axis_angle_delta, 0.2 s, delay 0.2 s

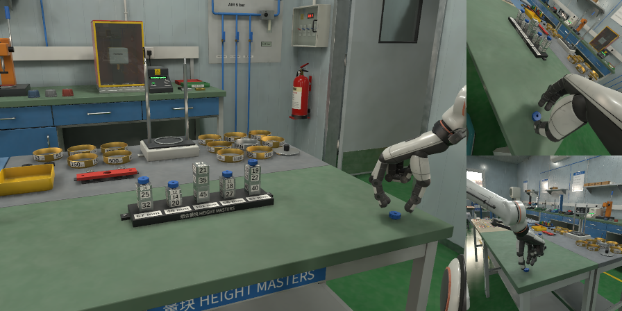R 441 -195 826, 0 1 -100, 87 49 0, 38, tips 21 37 177, 34 96 178, 9 96 178, -14 57 94, -30 55 85. Base. Camera -243 532 1219, 89 -36 -29, -38 -93 1

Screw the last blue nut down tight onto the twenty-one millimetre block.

position: 0.1 0.1 -0.1; gripper: 3.8; thumb: 0.0 0.0 0.0; index: 0.0 0.0 0.0; middle: 0.0 0.0 0.0; ring: 0.0 0.0 0.0; little: 0.0 0.0 0.0
base: 0.0 0.0 0.0
